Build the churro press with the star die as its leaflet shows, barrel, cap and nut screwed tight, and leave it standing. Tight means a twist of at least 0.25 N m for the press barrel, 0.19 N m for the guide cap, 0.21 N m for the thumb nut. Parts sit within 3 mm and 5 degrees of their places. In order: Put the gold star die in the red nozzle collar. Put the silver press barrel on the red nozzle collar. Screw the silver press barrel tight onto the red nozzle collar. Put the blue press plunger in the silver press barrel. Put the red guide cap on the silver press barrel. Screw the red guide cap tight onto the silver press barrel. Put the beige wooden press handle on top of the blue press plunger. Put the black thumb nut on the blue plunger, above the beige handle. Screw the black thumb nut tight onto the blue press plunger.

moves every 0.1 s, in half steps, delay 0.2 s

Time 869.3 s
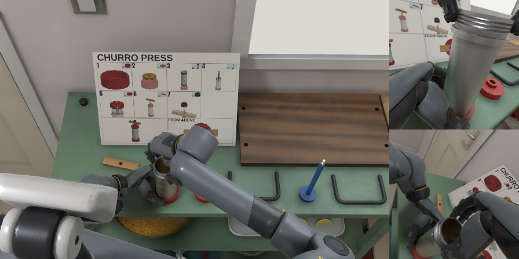C556 R482759398500600500441500580050t516513624i527580625m506580624r487541558e562720317 L482795398570569481474500403064t517493624i527413624m506412624r486457556e389740316

R500504500502602498500
R500504500500602498500r500501499
R502504500499598496500
R502504498499578496500e424516520
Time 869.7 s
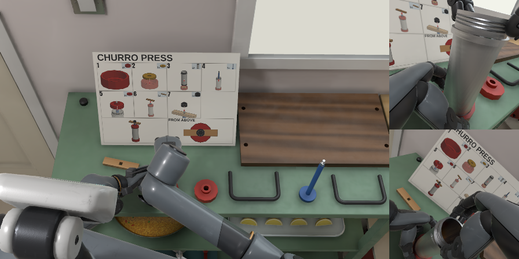C556 R483759398499600500513500599050t516513624i527580625m506580624r487542557e544732315 L482795398570569481474500403064t517493624i527413624m506412624r486457556e389740316

R500504498499554496500
R502504500500528498500
R502504500500510498500
hold
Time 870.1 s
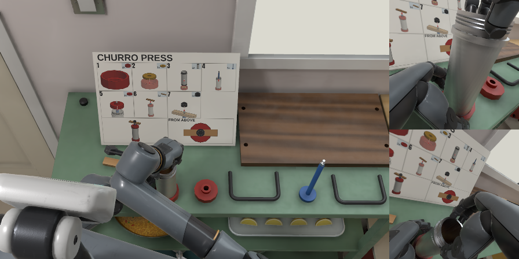C556 R482759398499600500560500580050t516513624i527580625m506580624r486543556e532734318 L482795398570569481474500403064t517493624i527413624m506412624r486457556e389741315

hold
Rt502517498i499492499m500492498 Lt503475498i499513500
R502504500500496498500t501506500i500497500m500497500
R504504499500480498500t500499500i500501500m500501500
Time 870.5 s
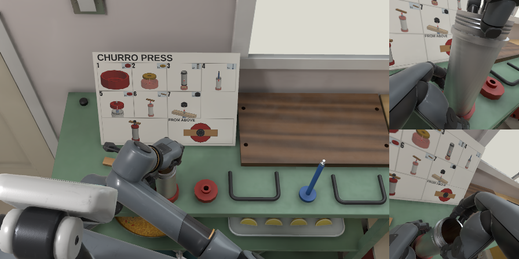C556 R482759398500600501561500579051t516513624i527580625m506580624r486543556e531734318 L482795398570569481474500403064t517493624i527413624m506412624r486457556e389741315

R504504499498458500500t500499500 Lt503473497i499514499
R502504500498432500500t499499500i500502500m500502500 Lt503467495i499517499m500516498
R502502502500410500500t499498500i500502500m500503500e589474486 Lt503465494i499518499m500516497
R500500500500400500500t499495500i501506500m500506500r500499502 Lm500517497
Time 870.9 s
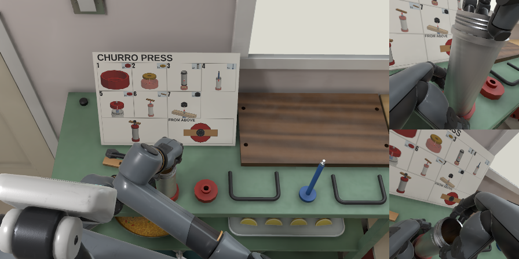C556 R483760398500600500535500594055t517510624i527582625m506581624r486543556e540733316 L482795398570569481474500403064t517493624i527413625m506413624r486457556e389741315

R500500500500400500500t500493500i501507500m500507500r500499505
R500500500500398500500t500495500r500498507
R500498502500398502500r500498506 Lt504468495i499517499m500515498
R500498502498400502500r500499505 Lt503470496i499515499m500514498
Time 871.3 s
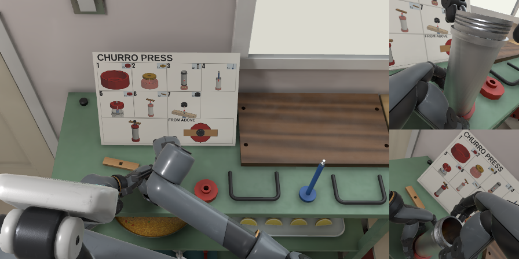C556 R483760398501600500462500592067t516505624i527588625m506588625r487541561e558724316 L482795398570569482474500403064t517493624i527413625m506413624r486457556e388740315

R500498502498400502500r500500504 Lt503472496
R500498502500400502500 Lt503473497i499514499m500513498
R500496502500400502500 Lt503474497
R500498500498398500500 Li499513499m499512498
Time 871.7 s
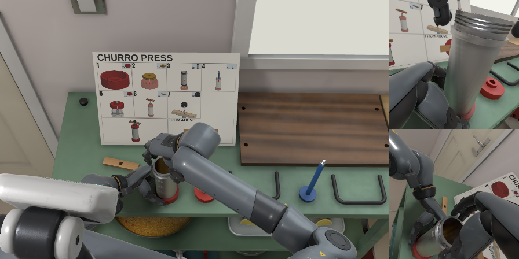C556 R483760398501600500409500542069t516504624i527589625m506589625r487540566e567709325 L482795398570569482474500403064t517493624i527413625m506412625r486457556e388740315

R498498500498398500500 Lt503475497
R496496501498398502500
R498496498498398502500
R498498498498398500500
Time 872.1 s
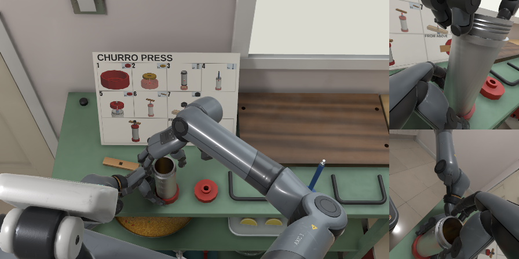C556 R483760398500600501405500469069t516504624i527589625m506589625r487540567e558701339 L482795398570569481474500403064t517493624i527413624m506413624r486457556e389741315

R498498498500402500500
R498498500500418500500
R500498500498438498500 Lt503476498i499512500m499511499
R500500498498466498500
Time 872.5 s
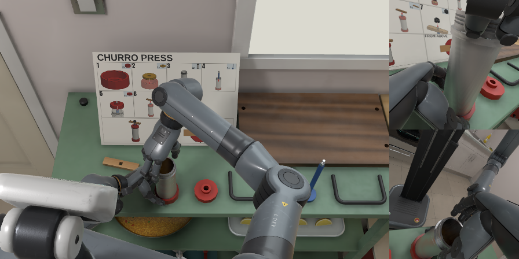C556 R482760398499600501447500415069t516504624i527589625m506589625r487540567e541697350 L482795398570569481474500403064t517493624i527413624m506413624r486457556e389741315

R500500500500488498500
R502500500 Lt502475497
Lt503470496i499515499m499514498
Rt501502500i500498500m500497500 Lt503467495i499517499m500516497
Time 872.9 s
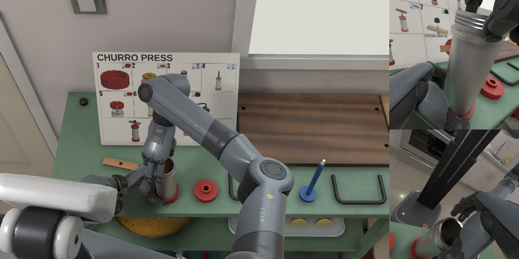C556 R482760398500600500461500408069t516504624i527589625m506589625r487540567e537696352 L482795398570569481474500403064t517493624i527413625m506412625r486457556e388740315

Rt501508500i499493500m500492500 Li499517499
R500500500500502500500t500511500i499489500m500488500 Lt503468495i499516499m500515497
R500500500500506500500t500511500i499490500m500495500 Lt503470496m499514498
R500500500500510500500t500498500i500496500m500495500 Lt503471496i499515499
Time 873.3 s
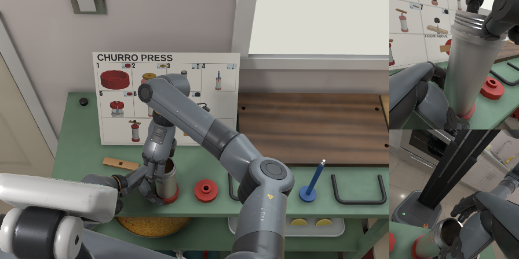C556 R483760398500600500461500408056t517510624i527583625m506582625r487540567e537696352 L482795398570569481474500403064t517493624i527413624m506413624r486457556e388740315

R500500500500522500500t501502500m500498500 Lt503473497i499514500m499513499
R500500500500540500500t501511499i500496499m500494499r500500498 Lt503474497i499513499m499512498
R502500502500566500500t502521498i499492499m500492498r500500497e558514470 Lt503475497
R502502502502588500500t502522497i499491499m500490498
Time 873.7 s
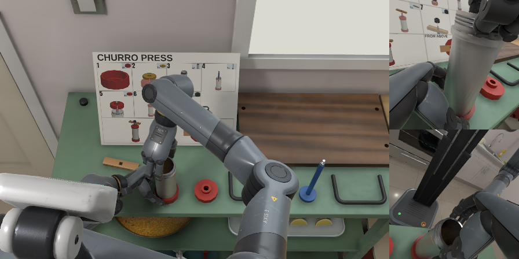C556 R482760398500600500445500416053t516510624i527580625m506579625r487540566e541698350 L482795398570569481474500403064t517493624i527413625m506412625r486457556e388740315

R502500500502598502500t502523497i499489499m500488498r500500497 Li499513500
R502500500500600502500i499488498m500488497r500500497e579520436
R502502502500602500500
R502502502502600500500t503522497r500500497
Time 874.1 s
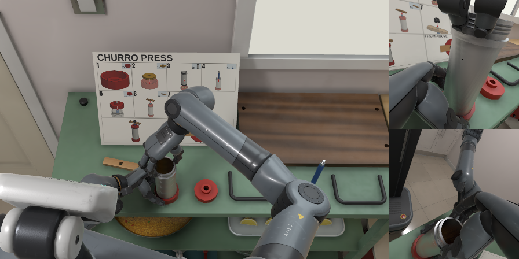C556 R483760398500600500404500472051t516512624i527579625m506579625r487540562e558702339 L482795398570569481474500403064t517493624i527413625m506412624r486457556e388740316

R502502500502600500500
R502504500502600500500
R502504500502600500500i499489499r500501497e505556442
R500504498502600500500
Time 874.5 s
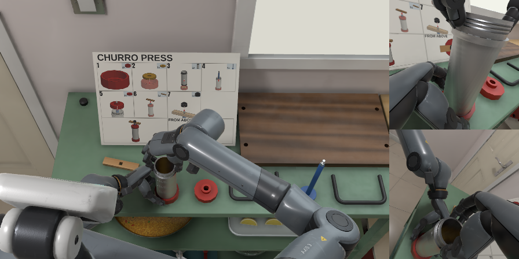C556 R483760398501600500411501545050t516512624i526579624m506578624r487540560e567706326 L482795398570569481474500403064t517493624i527413625m506412624r486457556e388740316

R500504498502602500500
R502504500502602500500
R502504500502600498500r500502499
R502504500500600498500 Lt503474497
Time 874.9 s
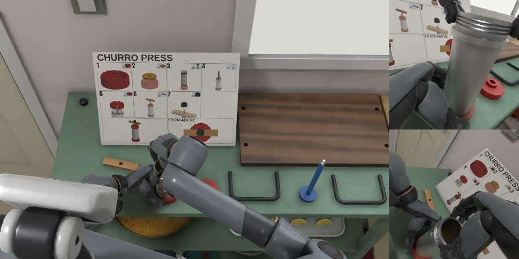C556 R483760398499600500466500594050t516512624i526579625m506578624r487541557e560722317 L482795398570569482474500403064t517493624i527413625m506412624r486457556e389741315

R500504500500602498500
R500504498499598496500e406532517
R500502498499578496500
R502502498499554496500
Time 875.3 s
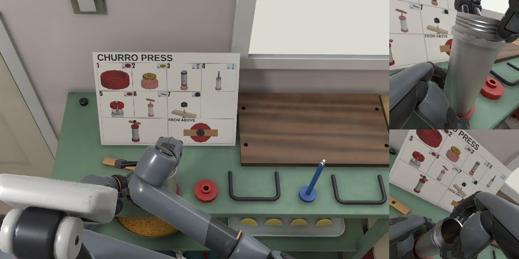C556 R483760398499600500539501592050t517512624i526579625m506578624r486543556e541732318 L482795398570569482474501403064t517493624i527413625m506412624r486457556e389741315

R502502498500530498500
hold
hold
Rt501517498i499492499m500492498
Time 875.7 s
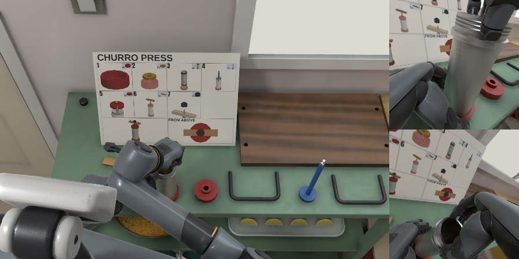C556 R483760398499600500561500579050t517512624i526579625m506578624r486543556e533733319 L482795398570569482474501403064t517493624i527413625m506412624r486457556e388740315

R500502500500496498500t500506500i500497500m500497500
R500502500500478498500t500499500i500501500m500501500
R502502500500458500500t500499500i500501500m500501500
R502502500500432502500t500498500i500502500m500502500e575484486
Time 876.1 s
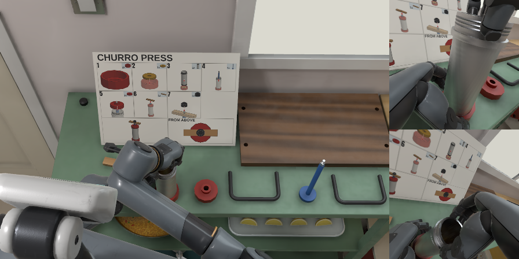C556 R483760398500600500556500583052t517511624i527580625m506579625r486543556e535733319 L482795398570569482474501403064t517493624i527413625m506412624r486457556e389740315

R500502502500410502500t500498500i500502500m500503500
R500500502500400500500t500495500i501505500m500507500r500499502
R498498500500400500500t500494500i501507500m500508500r500498505e586450496
R498498500500400502500t500496500r500497506
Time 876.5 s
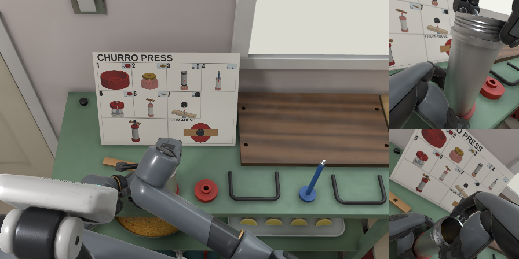C556 R483760398501600500498500600058t517508624i527583625m506583625r486543556e552728316 L482795398570569482474501403064t517493624i527413625m506412624r486457556e388741315

R498498500498398502500r500498507
R500496502498400502500r500499505
R500496502498400502500r500500504
R498496502498400502500
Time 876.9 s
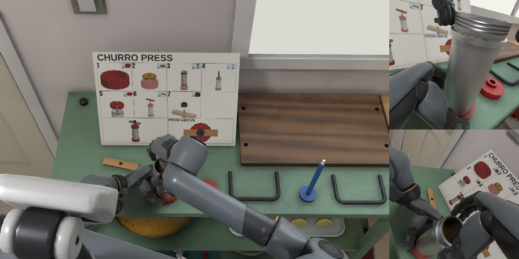C556 R483761398501600500430501572068t517504624i527589625m506589625r487540564e566713321 L482795398570569482474500403064t517493624i527413625m506412624r486457556e388741315

R498496502499400504500
R498496500498400502500
R496496501498400502500
R496496501498400502500
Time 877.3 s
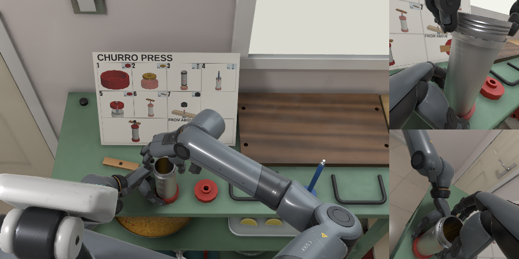C556 R483761398501600500400501505068t517504624i527589625m506589625r487540566e565701334 L482795398570569482474500403064t517493624i527413625m506412624r486457556e388741315

R496496499498400502500
R496496499498398500500
R498498498498400500500
R498498498500418500500
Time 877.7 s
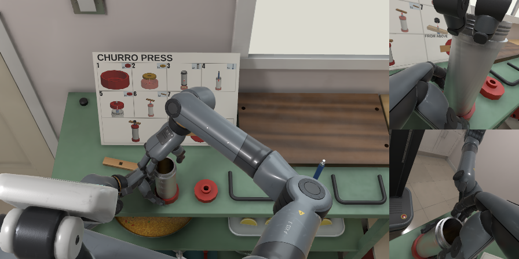C556 R483760398500600500423500436068t517504624i527589625m506589625r487540566e550698346 L482795398570569482474500403064t517493624i527413625m506412624r486457556e388741315

R498498500500440498500
R500498500500466498500
hold
R500500500500498500500
